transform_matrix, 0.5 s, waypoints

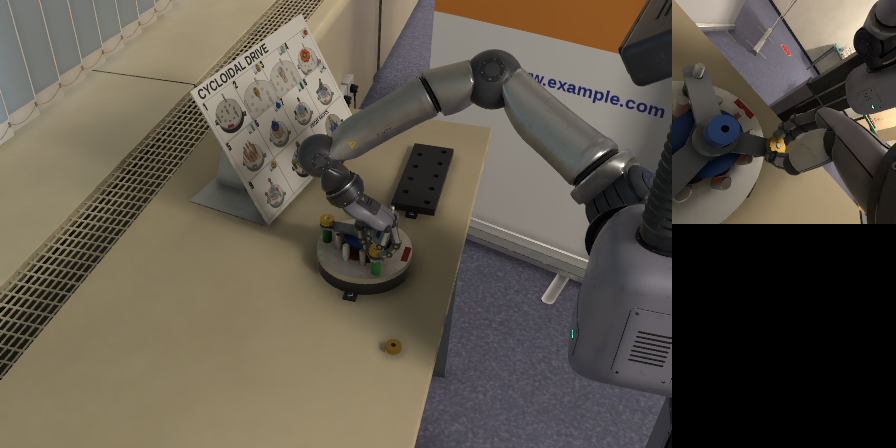R 448 -187 94, 0 0 -100, -100 2 0, 18, tips 13 24 104, 21 54 105, 4 54 104, -8 36 47. Base. Camera 233 772 903, 23 -76 -61, -96 -29 0
matrix: -0.021 -1.000 0.005 0.448 -1.000 0.021 0.003 -0.187 -0.003 -0.005 -1.000 0.094; gripper: 0.018; thumb: 0.013 0.024 0.104; index: 0.021 0.054 0.105; middle: 0.004 0.054 0.104; ring: -0.008 0.036 0.047
base: 0.000 0.000 0.000

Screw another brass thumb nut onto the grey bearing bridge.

matrix: -0.891 -0.454 0.007 0.448 -0.454 0.891 0.002 -0.188 -0.007 -0.002 -1.000 0.093; gripper: 0.003; thumb: 0.017 0.052 0.092; index: 0.018 0.040 0.100; middle: 0.005 0.041 0.098
